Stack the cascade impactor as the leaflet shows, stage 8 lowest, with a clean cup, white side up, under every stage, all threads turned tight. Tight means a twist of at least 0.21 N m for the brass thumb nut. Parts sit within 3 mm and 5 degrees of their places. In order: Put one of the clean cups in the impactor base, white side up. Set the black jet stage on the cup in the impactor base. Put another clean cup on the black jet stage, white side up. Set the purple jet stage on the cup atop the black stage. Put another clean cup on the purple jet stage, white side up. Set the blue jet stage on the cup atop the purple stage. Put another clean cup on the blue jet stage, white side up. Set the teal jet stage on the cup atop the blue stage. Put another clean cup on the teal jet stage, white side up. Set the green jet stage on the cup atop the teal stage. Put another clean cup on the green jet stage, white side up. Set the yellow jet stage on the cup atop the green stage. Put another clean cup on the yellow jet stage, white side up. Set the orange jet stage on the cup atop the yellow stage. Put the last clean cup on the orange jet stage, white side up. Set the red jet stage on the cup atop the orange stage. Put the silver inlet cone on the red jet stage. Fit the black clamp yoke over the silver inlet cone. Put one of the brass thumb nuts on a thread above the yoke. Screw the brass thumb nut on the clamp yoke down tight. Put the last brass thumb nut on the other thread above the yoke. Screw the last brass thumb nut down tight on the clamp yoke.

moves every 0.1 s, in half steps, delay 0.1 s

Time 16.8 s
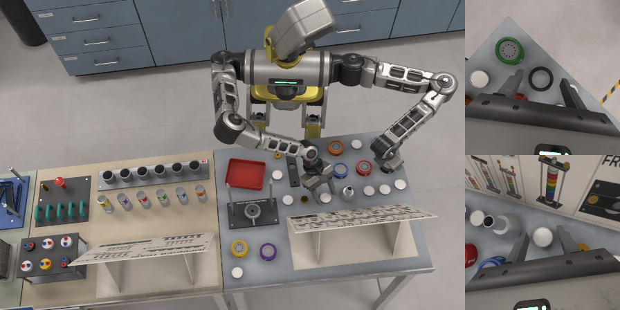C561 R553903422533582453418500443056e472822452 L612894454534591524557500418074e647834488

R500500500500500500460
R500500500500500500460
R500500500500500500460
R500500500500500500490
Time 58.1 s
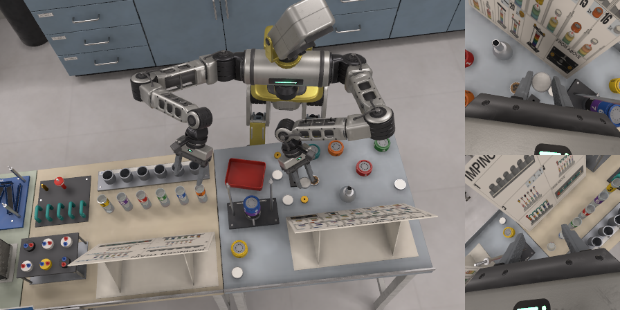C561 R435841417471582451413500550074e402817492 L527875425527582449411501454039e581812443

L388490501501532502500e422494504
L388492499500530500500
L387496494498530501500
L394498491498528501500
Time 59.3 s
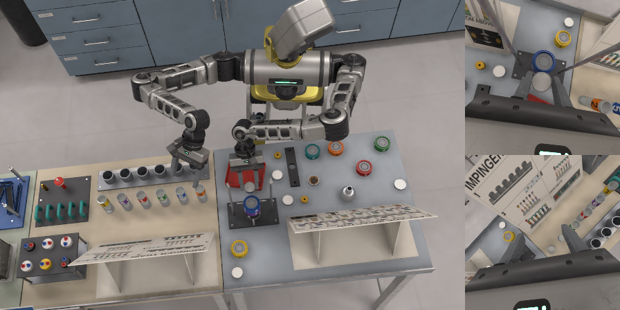C561 R434840416470582451414500551074e402817492 L485874422505582443400500492039e553815446

L501500486
L504500470
L503500458498500501500
L503502455
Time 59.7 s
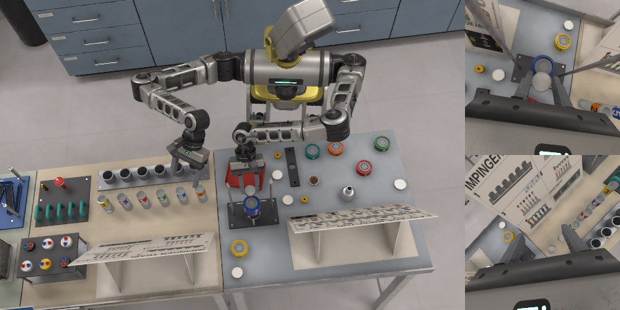C561 R434840416470582451414500551074e402817492 L485874416505582443400500492039e554816445

L503504461
L502506469
L500510482
L501514492
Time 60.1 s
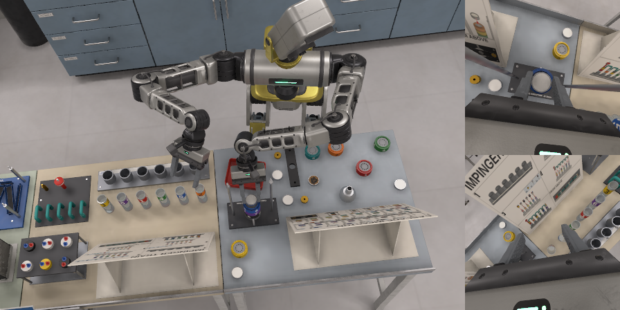C561 R434840416470582451414500551074e402817492 L486876410504582443400500492039e554818444

L502512499
L500510500500500500514
hold
hold
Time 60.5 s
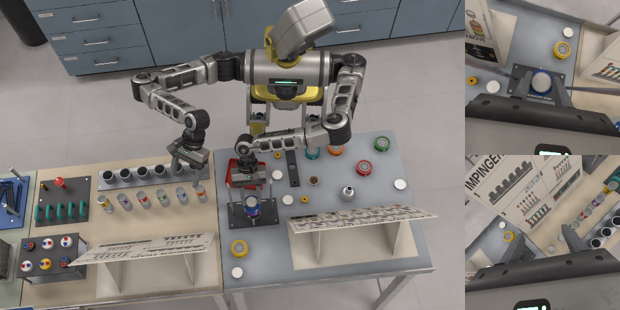C561 R434840416470582451414500551074e402817492 L486878409504582443400500492053e554819444

hold
R501500502 L501498502
R510504505500498500500 L501488504
R522508510500496500500 L503478510500498500500
R541508517500490500500 L515476527500492500500
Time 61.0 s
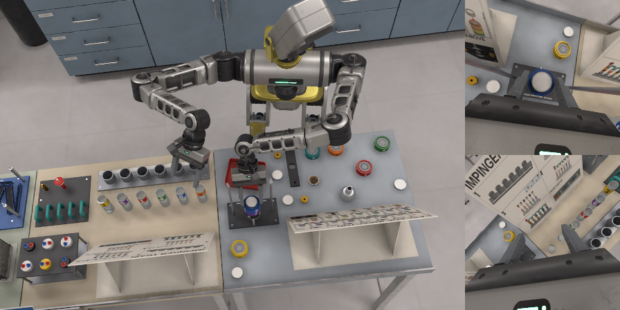C561 R435841416471582450414500551074e402817492 L486876410504582442400500492053e555818444

R558506521500482500500e503492497 L529482546500486500500
R570502527500470500500e503490500 L549496560500480500500
R574496528500462500500 L567512566499474498503
R572492525502458499500 L585520559499470498500
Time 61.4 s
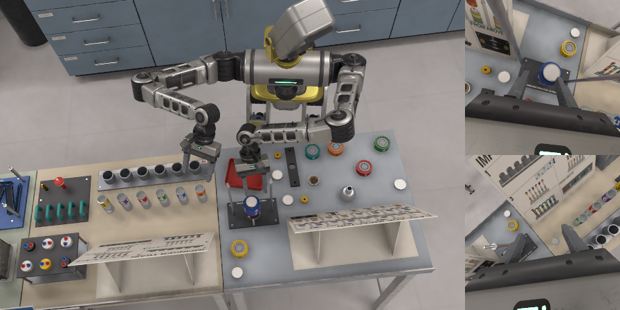C561 R448842422479582446406500535074e402815492 L494874420511582443402499481053e559815444

R569490522502456499500 L597520546500468500500
R568492524500456500500 L604514529502470499500
R568494524500456500500 L608508518502472499500
R569500525502456499500 L610504508502472499500e575478501
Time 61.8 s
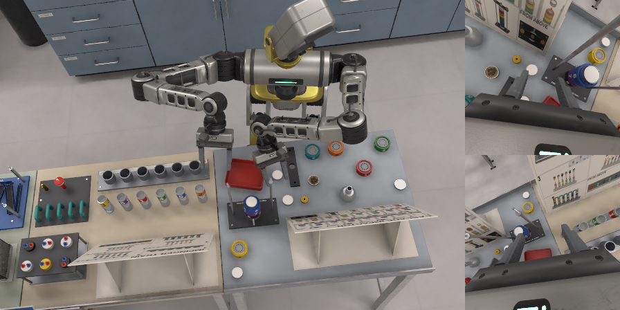C561 R463840427497582443400499504074e403815491 L514877429523581446408499460056e572815442

R573504527502458499500 L610504503502472499500e574464510
R576508530500458500500 L611504500502472499500e581474512
R580514532500456500500 L609506498502474499500
R582520535502456499500 L607508498500474500500
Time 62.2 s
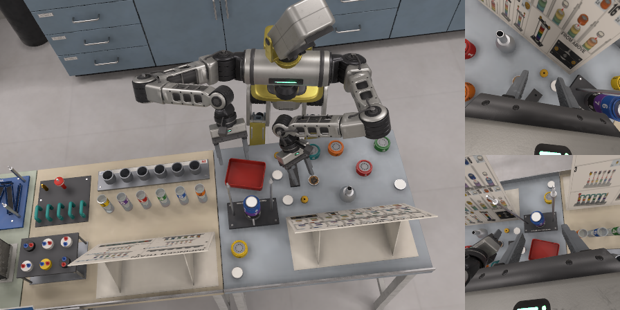C561 R478841433516582445404499472074e405815487 L538878430533582452418499443056e589810444

R584524536500458500500e519494473 L608510500500474500500
R585532538500458500500 L608514503502472499500
R587536536500456500500 L606520504502472499500
R587542536500456497500 L603524504500472500500
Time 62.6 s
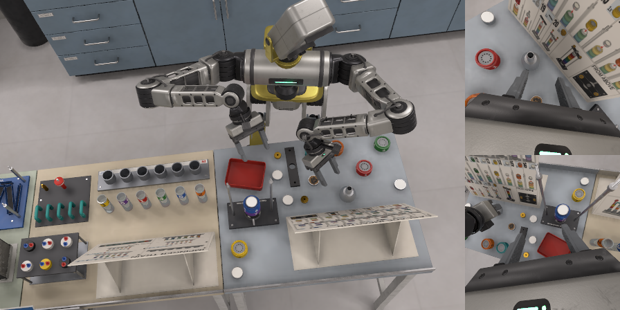C561 R497847441532582453418499443074e410815480 L561880431541582460431500428056e608813450

R586546539500458497500 L603526506500472500500
R585552541499458498500 L603528506502472499500e576520546
R582556540499456498500 L603528506502472499500e573524551
R578562541500456500500 L602530505500472500500e572536557
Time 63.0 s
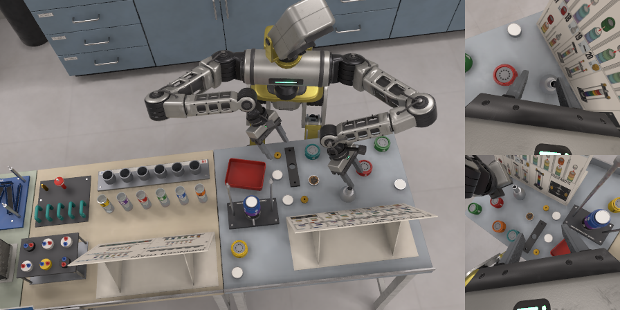C561 R515857450546582465440500420074e419820470 L583886432549582470447500415056e626818460

R573566542500458500500 L602532505499472498500
R568570542502458499500 L600532503499472498500
R563574543502456499500e545544464 L596532502500472500500
R561576543500456500500e548544467 L589530500500474500500
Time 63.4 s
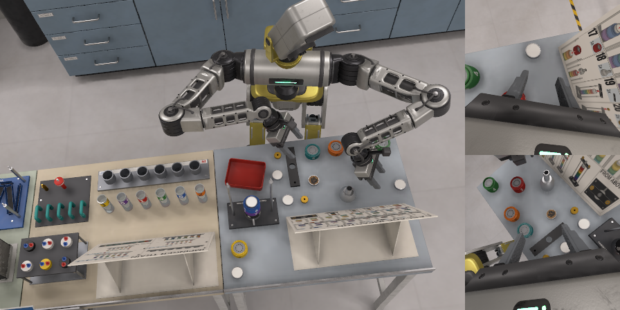C561 R530872459555582482468500405074e430828460 L605893433554582480466500406056e639826473

R556578544500458500500e553548470 L578526499500478500500
R548572541500462500500e549546477 L558516497500484500500e522518534
R538562536500468500500e541540483 L538510499500490500500
R528548526500476500500e529528488 L520508499
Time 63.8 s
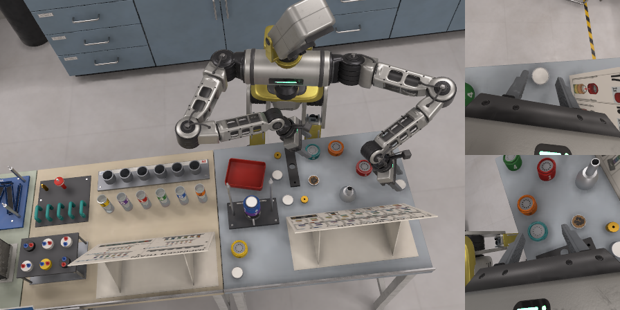C561 R542888468557582499498500400074e441838455 L620898433556582489480500402056e644830481

R517532517500484500500
R508516509500492500500
R503504503
hold
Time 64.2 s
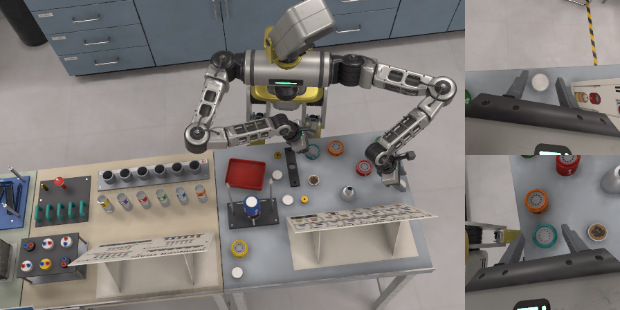C561 R545894472557582505508500400074e444840454 L621899433556582489481500402056e644831482

hold
R500506497
R503514497
R503520497
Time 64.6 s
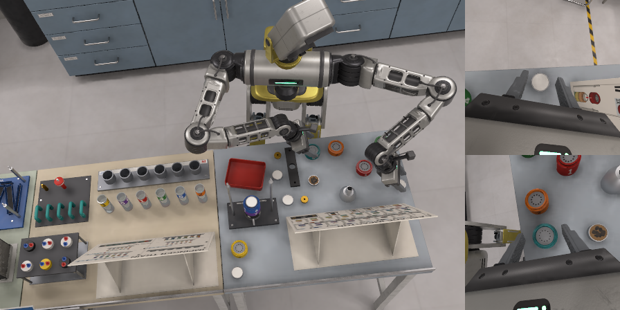C561 R545895471557582505508500400074e444841454 L621899433556582489481500402056e644831482

R502524499
R500526500
R500524500
R500518500
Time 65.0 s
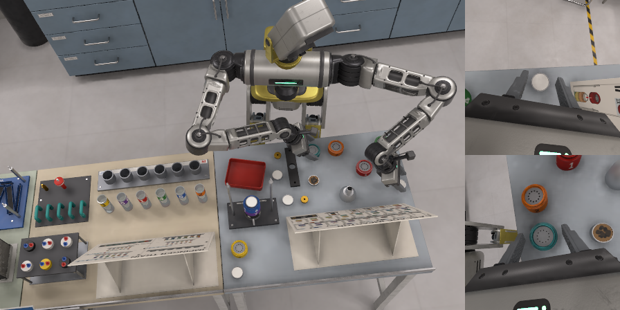C561 R545900471557582505508500400074e444845454 L621899433556582489481500402056e644831482

R500512500500502500460
R500506500500502500460
R500502500500500500460
R500500500500500500490
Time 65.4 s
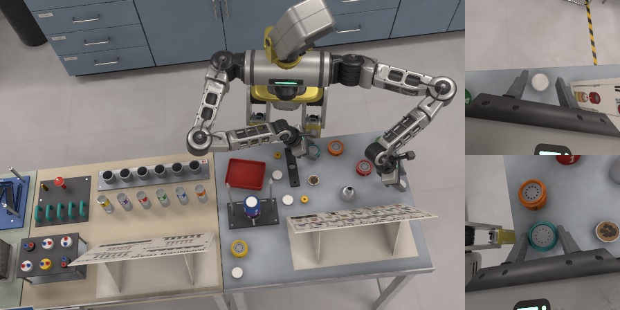C561 R546902471557582504508500400057e444846455 L621899433556582489481500402056e644831482

R500500500500500500490
R499490498500500500490
R495476497500504500500
R485462486500514500500
R474458475500524500500
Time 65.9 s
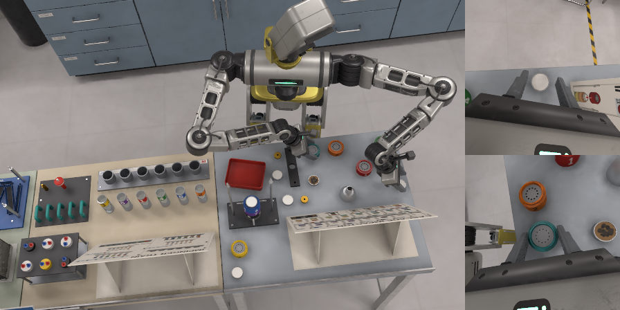C561 R545899471557582503505500400057e442844455 L621899433556582489481500402056e644831482

R461460467500536500500
R451468458500544500500
R447474453500548500500e454482521
R446480452500548500500
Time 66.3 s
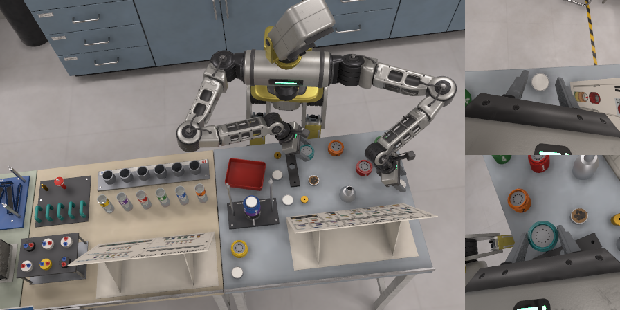C561 R536891463556582487477500403057e433840458 L621899433556582489481500402056e644831482

R443480449498548501500
R437480446500548500500
R432474442500548500500
R428470441500548500500
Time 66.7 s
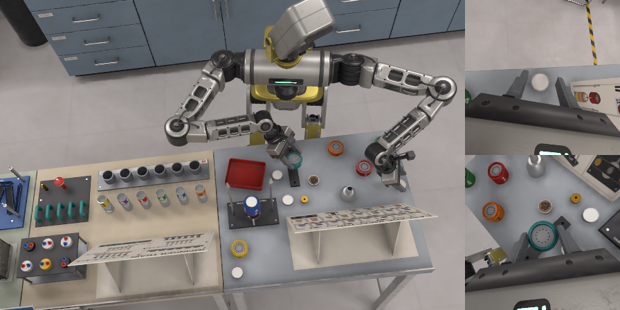C561 R523887451548582468444500417057e424838464 L621899433556582489481500402056e644830482

R426468442498548501500
R426468445498548501500e470474526
R430472449500548500500e474476522
R433474452500548500500e483484517
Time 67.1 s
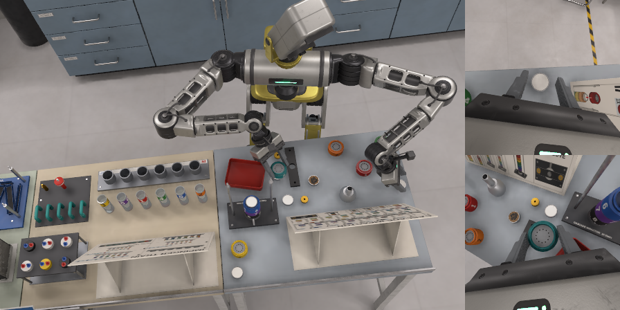C561 R507880439534582453419500442057e416833470 L621899433556582489481500402056e644830482

R432476458501548502500e486482515
R432476461501548502500
R437476464500544500500
R443478470498536501500
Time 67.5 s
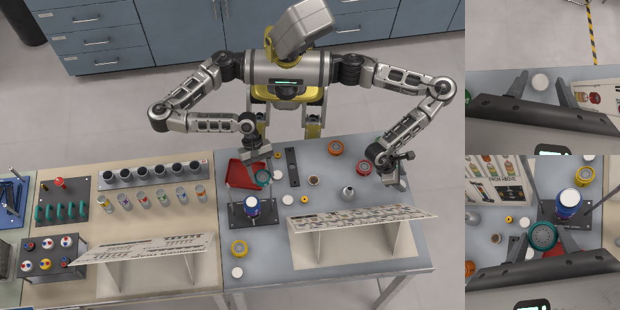C561 R493875430515582445404500474057e413830473 L621899433556582489481500402056e644830482

R455482478498528501500
R470488486500518500500
R484494493500510500500
hold
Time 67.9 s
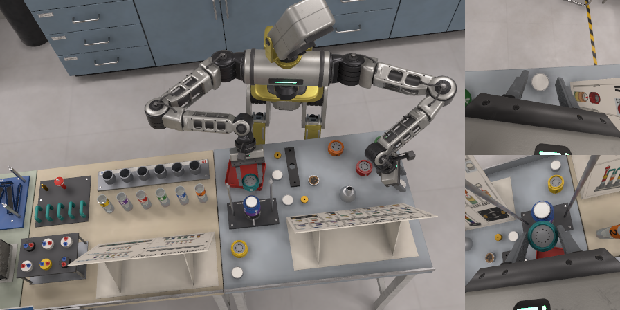C561 R485872425505582443400500492057e412829474 L621899433556582489481500402056e644830482

hold
hold
hold
R503500482 L500502500
R504500465 L500504500
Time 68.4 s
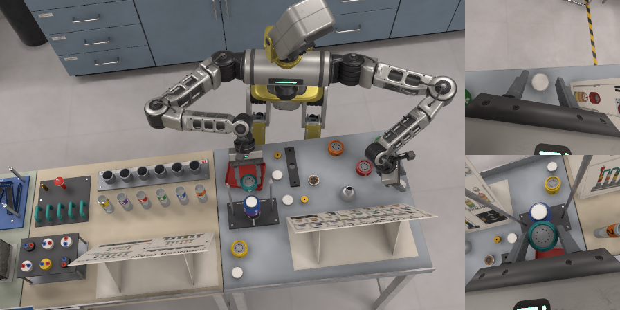C561 R484871425504582443400500492057e412829474 L621899433556582489481500402056e644830482

R505502451500498500500 L500506500500498497500
R505500448 L500508503
R504502452 L500508503
R504504462 L500510500
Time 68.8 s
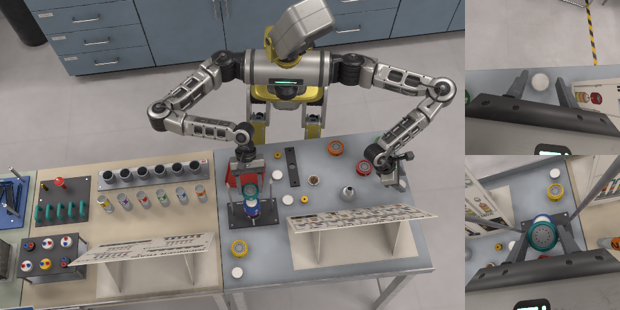C561 R486872414505582443400500492057e416830470 L621900433557581490482500402056e643830481

R502510475 L500510500
R501514489 L500510500e504512502
R500516497 L500508500
R500516500 L501506502
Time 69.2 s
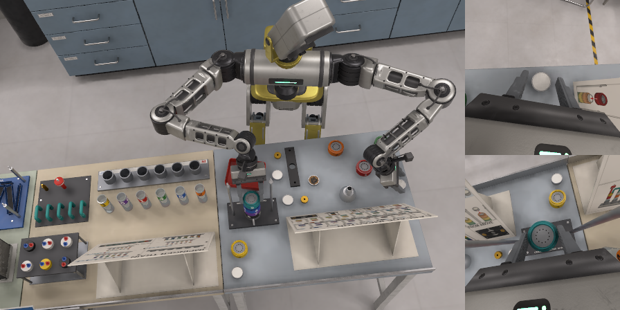C561 R486874410505582443400500492057e417831469 L621902433557582490482500402056e643832480

R500514500 L500504500
R500508500
R500504500 L500502500
hold
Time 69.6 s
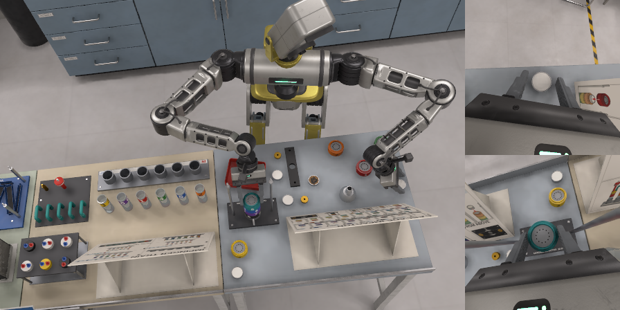C561 R486877410505582443400500492057e417833469 L621903433557582490482500402056e643832480

hold
R500502500500500500513 L500500500500500500460
L500500500500500500460
L500500500500500500460
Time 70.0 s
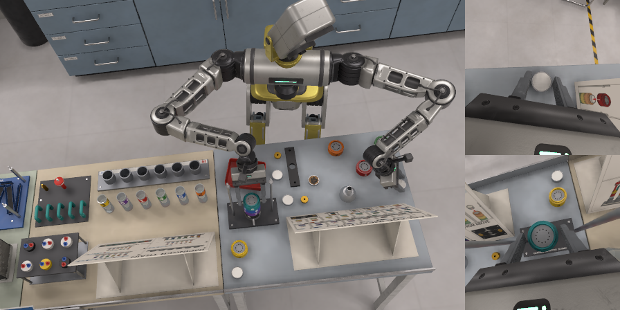C561 R486877410505582443400500492070e417833469 L621903433557582490482500402039e643832480

L500500500500500500490
R500498500 L500498500500500500490
R500488503 L497488500500500500490
R500474506 L492476499500502500500
R496458517500504500500 L477464498500506500500
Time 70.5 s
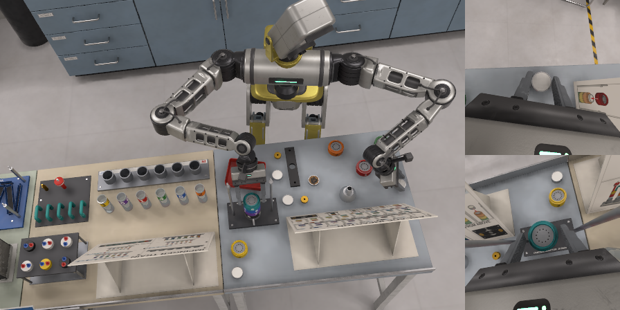C561 R486874410505582443400500492070e417832469 L620901433557582489481500402039e643832480

R492446528500508500500 L458456497500510500500
R478444548498516501500e489462518 L431452493500516500500
R461446559498524501504 L410454490500522500500e462468443
R439450552500526500500 L399460489500526500500
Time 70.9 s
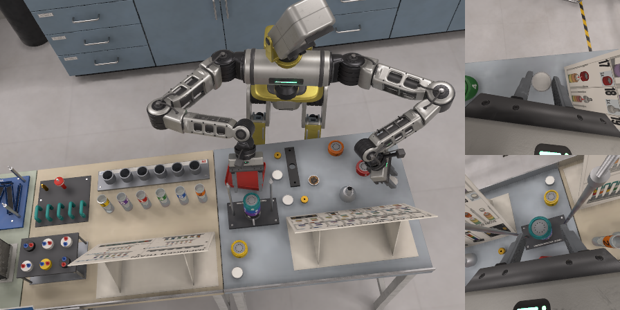C561 R481863420498581442400500503074e414825473 L607891432555582483470500405039e639828473

R422452535502524499500 L393464489500526500500
R413454519502522499500 L392472490501526502500
R410452506501522502500 L392474490501528502500e425468438
R408452497501522502500 L390476492500530500500e414454442
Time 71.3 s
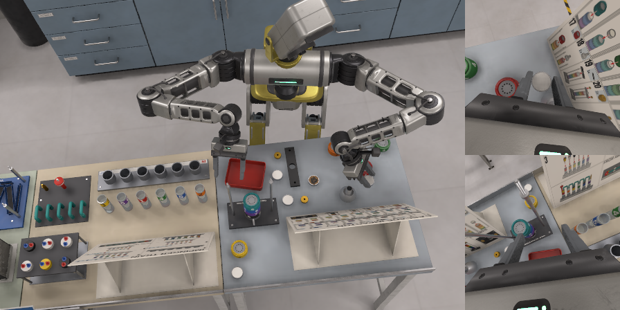C561 R464852424489581443402500520074e405822484 L584884430551582472452500412039e624821458

R411452492500522500500 L390476492500530500500e410454451
R413450485500524500500 L391476493500532500500e415468459
R417450477501526502500 L391476496501534502500e416478467
R426452472500526500500 L390476494501536502500
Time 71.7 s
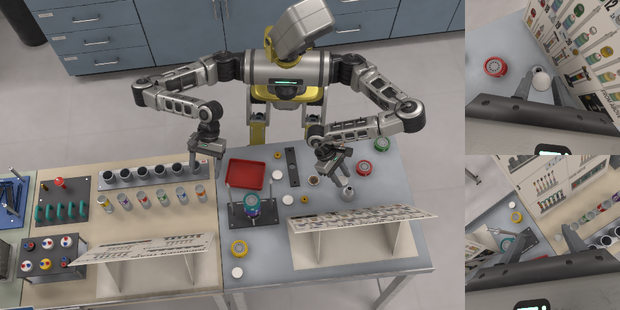C561 R445842421479582447407500536074e402820491 L560879428543582461432501426039e606813448

R436458471500524500500 L388476496500536500500
R454468474500518500500 L388476496500536500500
R470480481500514500500 L388476496500538503500
R487490490 L390478494500538503500
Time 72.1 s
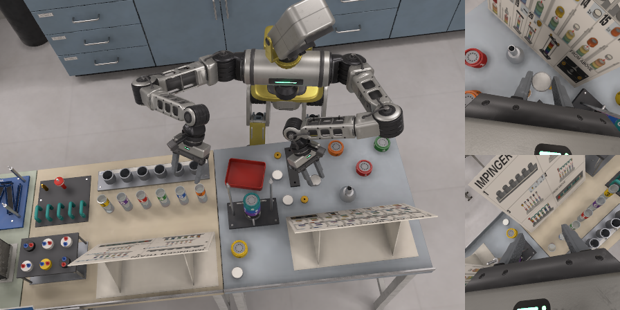C561 R434835416472582450413500549074e403818490 L536874427531582452415501447039e588811444

L388478493500536500500e425486499
L386482493500534500500e425488501
R500500500 L387484491498532501500
L387490489498530501500
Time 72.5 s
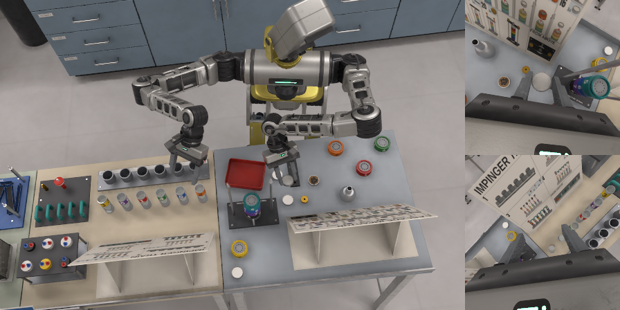C561 R434834415471582450414500550074e403818489 L512870425518582445405501470039e571809444

L389492487501528502500
L400494488501524502500
L416498488498520501500
L438500490498514501500
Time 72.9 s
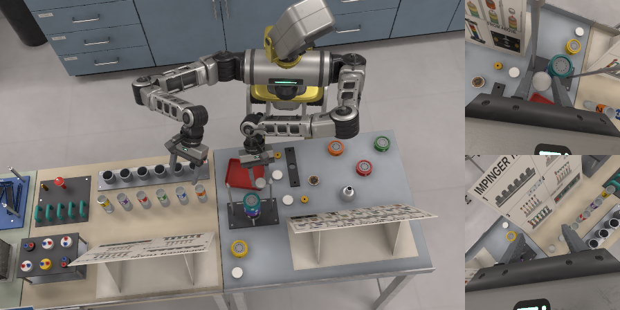C561 R434834415471582450414500550074e403818489 L490869422508582443401501488039e557812446

L459500493498508501500
L480500496
hold
hold
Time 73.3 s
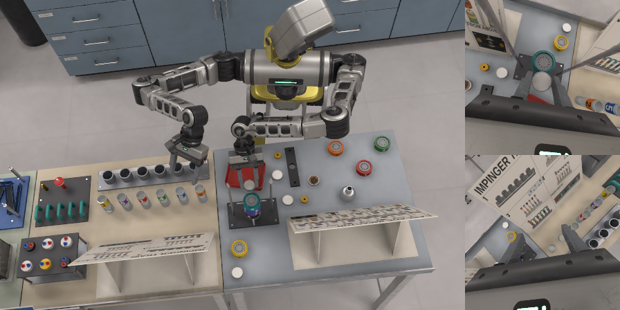C561 R434834415472582450413500550074e403818489 L485868421505582443400500491039e553813446

hold
L500500500
L500500497
L501500486500502500500
L503500473
L504500462
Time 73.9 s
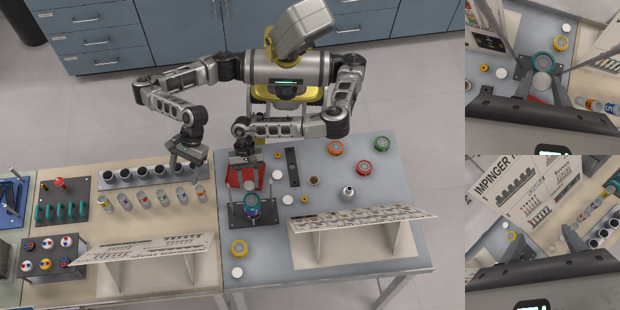C561 R434834415472582450413500550074e403818489 L485869419505582443400500492039e554813446

L503500458
L503502461
L504502470
L501508483
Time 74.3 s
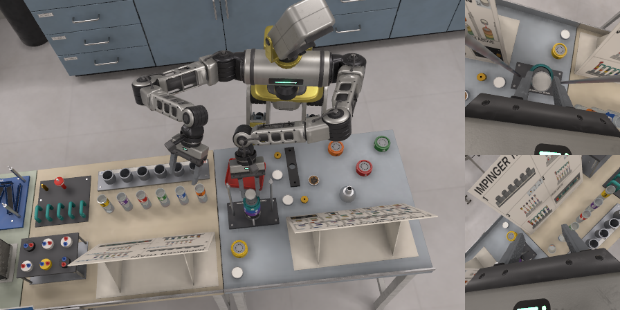C561 R434834415472582450413500550074e403818489 L486869411505582443400500492039e555815445

L499512493
L499514498
L500510500500500500513
hold
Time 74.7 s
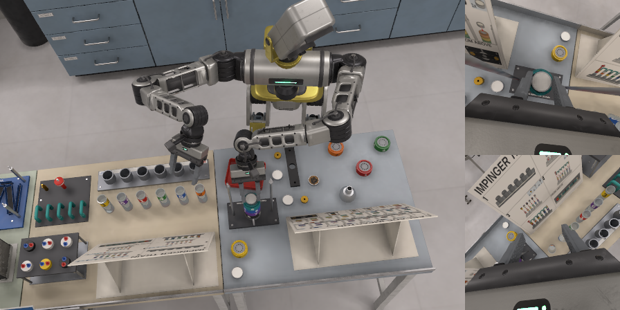C561 R434834415472582450413500550074e403818489 L486871409505582443400500492042e554816445

L500502500
hold
L500498500
L501488504
L502478511500496500500
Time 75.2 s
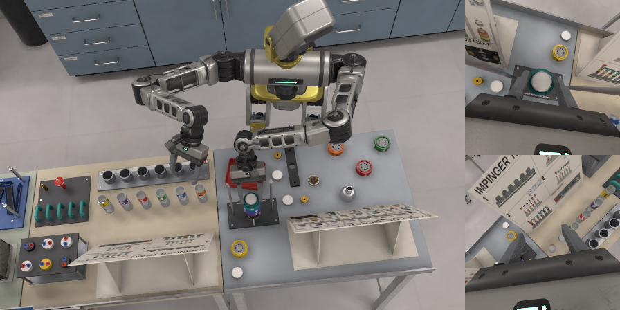C561 R434834415472582450413500550074e403818489 L486871410505582443400500492052e555816445

L508474528500486500500
L514478544500476500500
L524492559500466500500
L533506569500458500522
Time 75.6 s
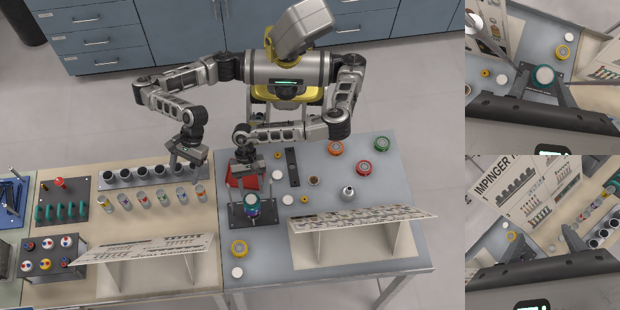C561 R434834415472582450413500550074e403818489 L488867417512582444402500480052e553813446

L541516573499454498500e484492509
L547522570499454498500e486482512
L558524564500454500500e498478510
L566526559503452500500e507476508
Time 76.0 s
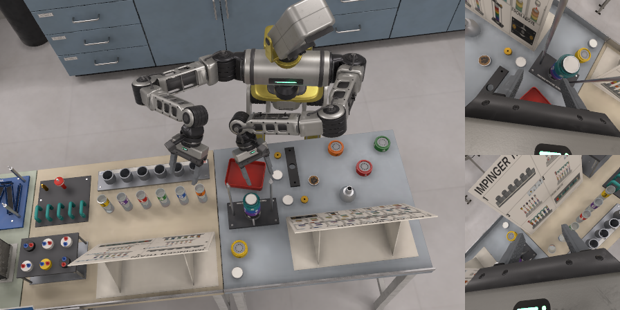C561 R434834415472582450413500550074e403818489 L497870432529581450414500449074e551810448

L577524553503452500500e518470506
L586524548503454500500e528470502
L595522543503452500500e544482493
L601522537503452500500
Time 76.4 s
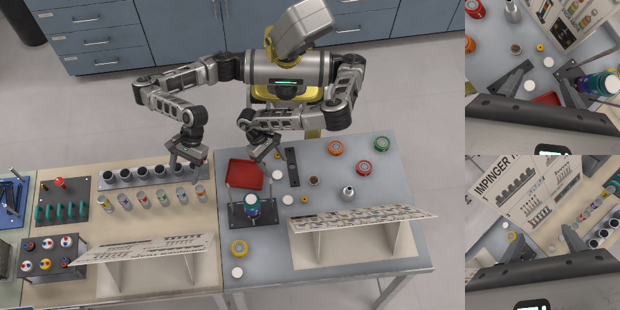C561 R434834415472582450413500550074e403818489 L514875443544582463436500423074e557805448

L605522534502452499500
L608522531502452499500
L610522527501454502500
L610522524501454502500e591498496
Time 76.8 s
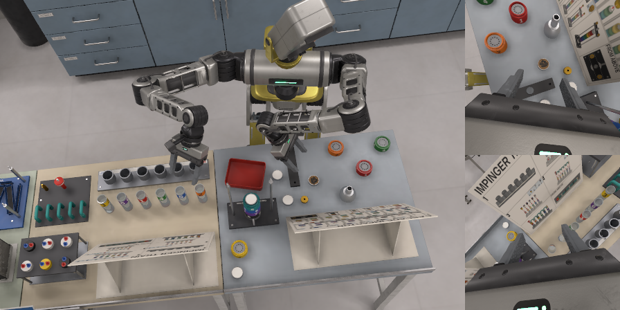C561 R434834415472582450413500550074e403818489 L536880450553582480466500406074e573806445

L609522525502452499500
L606522525500452497500
L604524526502454499500
L604522526502454499500
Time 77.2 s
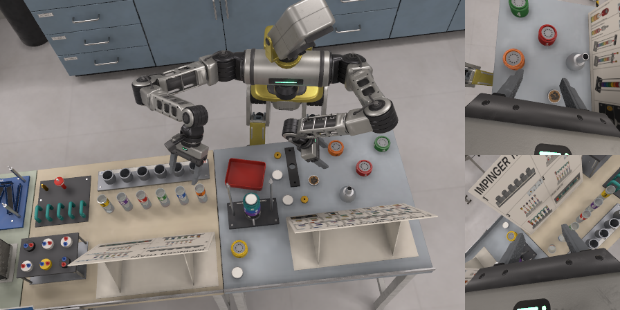C561 R434834415472582450413500550074e403818489 L559884456557582500500500400074e594807447

L603520528502454499500
L600520527500454497500
L600518530500454497500
L598518534499454498500
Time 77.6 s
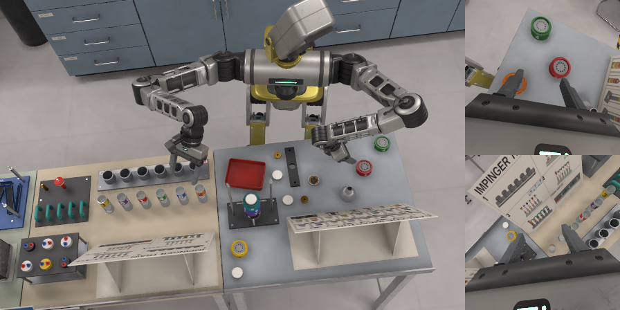C561 R434834415472582450413500550074e403818489 L581889462554582520534500406074e618812456

L596516539500454500500
L592514540500456500500e612566606
L582512540500460500500e594582612
L571510537500466497500e571578608
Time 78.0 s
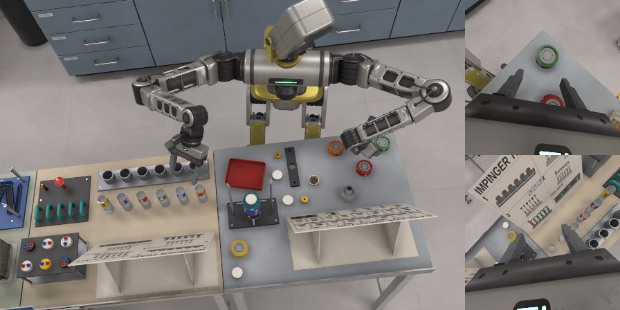C561 R434834415472582450413500550074e403818489 L601892471544582537564501423074e642824479

L552506529500476497500e547554586
L535502520499484498500e527534562
L518500508499492498500
L507500502
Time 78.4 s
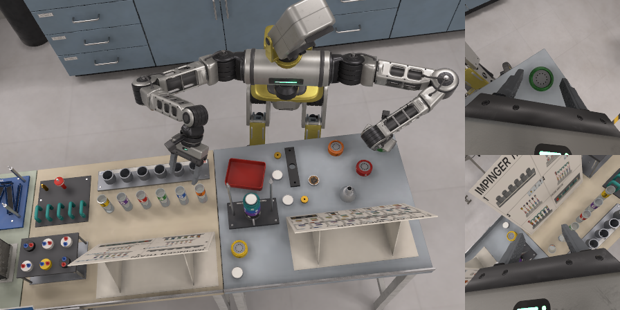C561 R434834415472582450413500550074e403818489 L610894477537582543576500435074e648833493

hold
hold
L500506500
L498514501
